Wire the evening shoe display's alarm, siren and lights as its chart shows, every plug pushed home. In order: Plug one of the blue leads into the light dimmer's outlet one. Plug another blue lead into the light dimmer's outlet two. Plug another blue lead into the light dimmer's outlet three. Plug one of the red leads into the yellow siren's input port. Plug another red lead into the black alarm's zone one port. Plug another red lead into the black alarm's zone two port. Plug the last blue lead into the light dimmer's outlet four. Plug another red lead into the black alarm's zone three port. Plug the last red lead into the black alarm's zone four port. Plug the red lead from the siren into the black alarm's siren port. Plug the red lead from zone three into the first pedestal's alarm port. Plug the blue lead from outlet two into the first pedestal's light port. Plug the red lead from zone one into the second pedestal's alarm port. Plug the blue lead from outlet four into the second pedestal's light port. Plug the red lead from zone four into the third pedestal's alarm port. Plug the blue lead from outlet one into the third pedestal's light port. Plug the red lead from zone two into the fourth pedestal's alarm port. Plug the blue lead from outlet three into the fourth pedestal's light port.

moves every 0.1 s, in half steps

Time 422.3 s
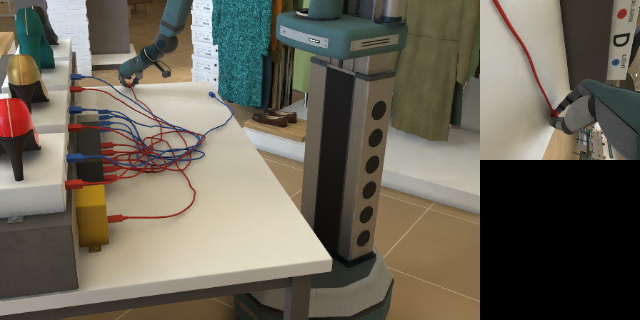C524 R406653749481577560405500470000t515536624i516558626m507544570e481533713

R498450488507490494500t501507498i501493498m500500497
R496450477513482490500m500500497
R495454468516478487500m500500497
R496460462518474486500m500500497
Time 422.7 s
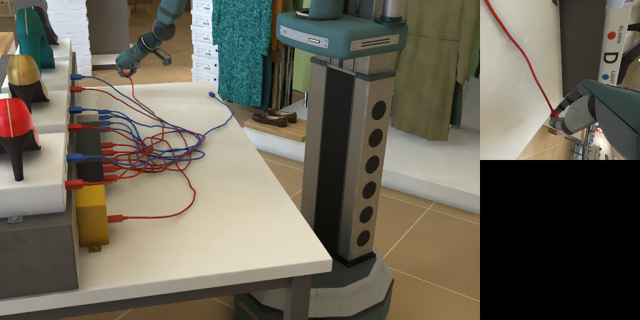C524 R406643744478573565410511458001t515535624i516558626m507544566e483523710

R494466461518472486500
R494472461518472486500m500501498
R494474461518472486500
R494474461518472486500
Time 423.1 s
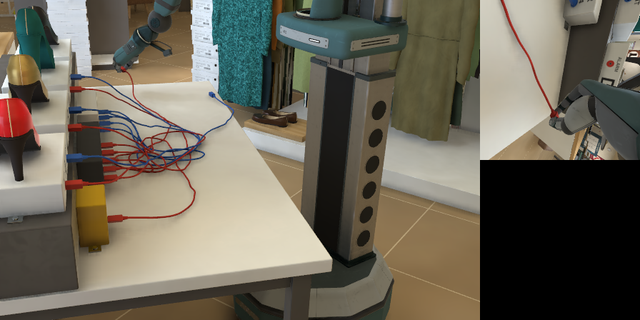C524 R404636736471565570423527442002t515535624i516558626m507545564e484517704

R496476462517472485500
R495478464518472488500
R497480464518472488500
R495480464518472488500
